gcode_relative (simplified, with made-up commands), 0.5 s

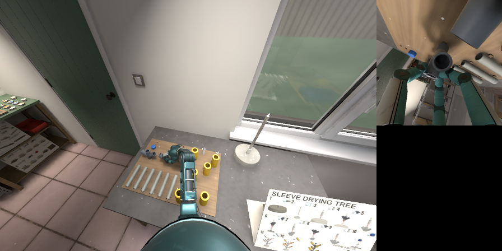R 533 215 94, 9 69 -72, -99 12 0, 17, tips 0 -35 157, 6 4 151, -6 3 152. Base. Head 8 43. Camera 113 12 791, 72 10 -68, 14 -99 0

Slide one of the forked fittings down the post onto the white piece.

G91 G1 X12.6 Y-16.8 Z67.1 A-0.1 B0.6 C-0.8 S2.3
M100 (index) 8.0 4.4 5.5
M100 (middle) -9.4 5.4 4.9
